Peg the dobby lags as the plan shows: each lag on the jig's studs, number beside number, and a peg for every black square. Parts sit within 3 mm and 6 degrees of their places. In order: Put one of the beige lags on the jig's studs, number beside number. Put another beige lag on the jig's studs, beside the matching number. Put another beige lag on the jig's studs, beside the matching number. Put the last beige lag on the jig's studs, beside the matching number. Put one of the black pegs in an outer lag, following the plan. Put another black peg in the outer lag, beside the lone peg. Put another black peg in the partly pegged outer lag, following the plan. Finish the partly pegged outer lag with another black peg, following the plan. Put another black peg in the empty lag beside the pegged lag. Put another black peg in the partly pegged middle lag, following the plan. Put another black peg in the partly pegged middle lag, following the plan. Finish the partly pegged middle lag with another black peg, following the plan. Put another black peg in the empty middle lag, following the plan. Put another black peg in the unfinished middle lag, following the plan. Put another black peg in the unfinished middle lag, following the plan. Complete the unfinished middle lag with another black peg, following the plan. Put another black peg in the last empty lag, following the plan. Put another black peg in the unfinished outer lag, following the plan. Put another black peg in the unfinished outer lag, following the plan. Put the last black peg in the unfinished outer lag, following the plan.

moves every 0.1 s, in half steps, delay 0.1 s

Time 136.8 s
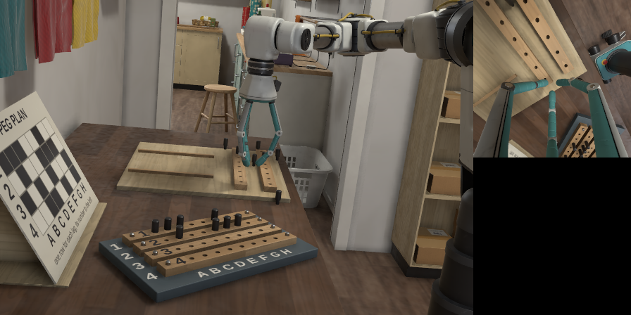C515 R515591579500600499542499409020t500484699i514508700m486508700e583517641

R519498647503534500500
R519496647503534500500
R519498647502534501500
R519504642500534500500
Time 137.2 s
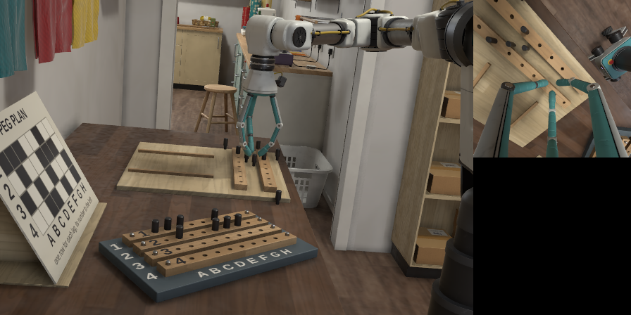C515 R517591602500600500524500403020t500484699i514508700m486508700e598513646

R518512631500532500500
R514530598500524500500
R511544567
R507550535
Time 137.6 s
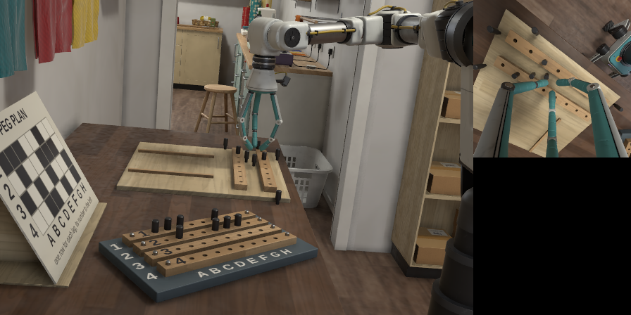C515 R519595620500600499510499401020t500483699i514508700m486508700e606511647

R503544515
R503530503
hold
hold
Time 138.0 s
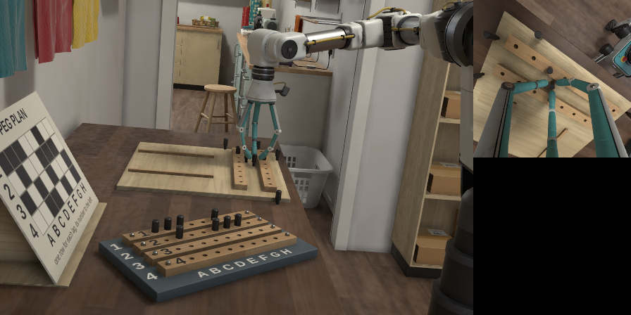C515 R519601622500600499509499400020t500483699i514508700m486508700e606511647

hold
R501498498
hold
Rt500502500i498498500m502499500
Rt500505500i496497500m504497500
R500496497i496497500
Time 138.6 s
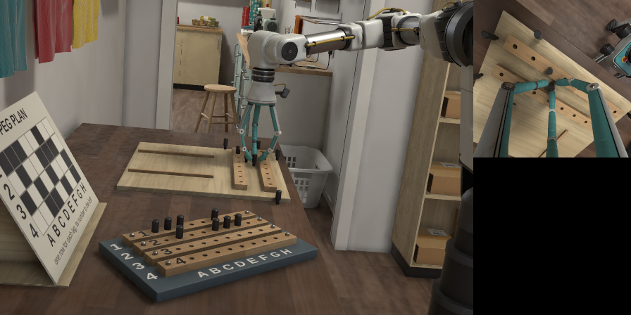C515 R519602622500600499509499400016t500486699i513507700m487507700e606512647

Rt500505500i495498500m504497500
Rt500505500i495498500m505498500
Rt500501500i498499500m502499500
Rt500504498i494496497m507496497
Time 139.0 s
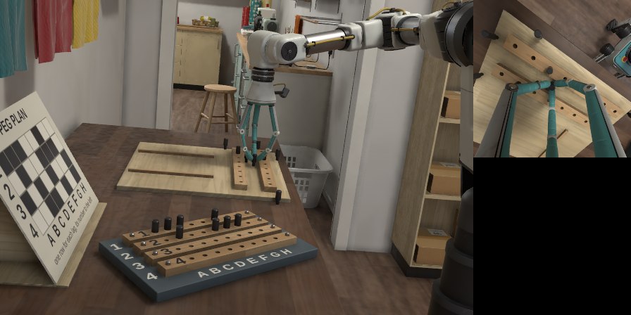C515 R519601622500600499509499400010t500489700i510506700m489506700e606512647

Rt500506497i490494495m510494495
R501496498i491495496
R501482498m509496497
R503464497
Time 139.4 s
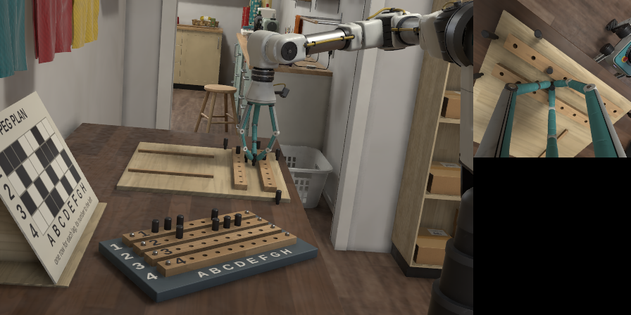C515 R519601622500600499509499400008t500490699i509505699m490505699e606512647

R501438490
R498422477
R487424450
R482438419
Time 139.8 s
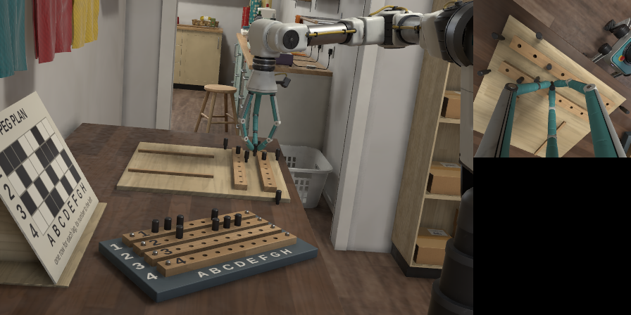C515 R518591620500600499509499400008t500490699i509505699m490505700e606510647

R474460389e437510491
R468478368e416514484
R465490355
R464494351
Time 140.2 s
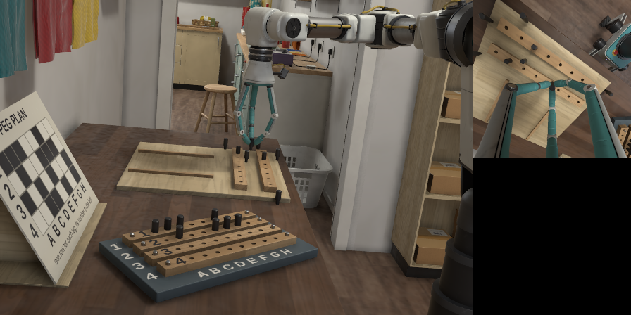C515 R514587601500600500510500400008t500490699i509505699m490505700e595512645

R463496348
R463496348
R463498348e387522451
R465498347
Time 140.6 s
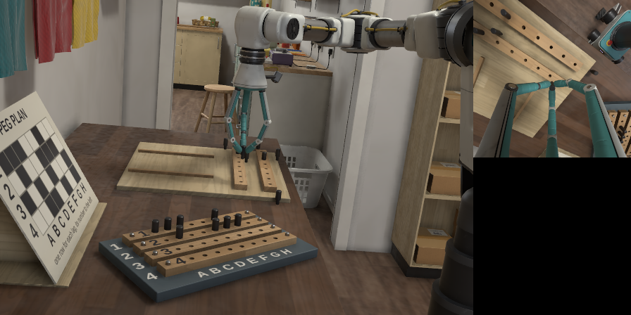C515 R508587578500600500509500400008t500490699i509505699m490505700e577517638

R466498348
R466496348
R465496350
R463498348
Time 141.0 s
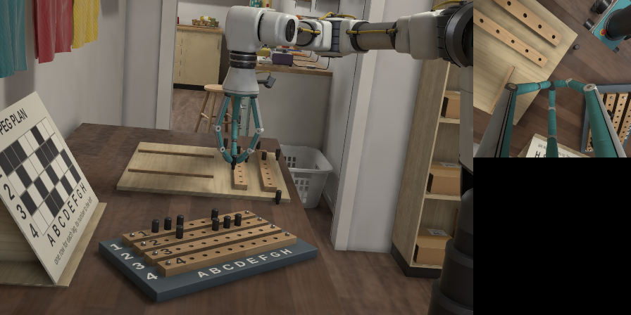C515 R503587555500600500509500400008t500490699i509505699m490505700e558520627

R463498348
R463498348t500505498m509495496e402510396
R465498350
R465496350
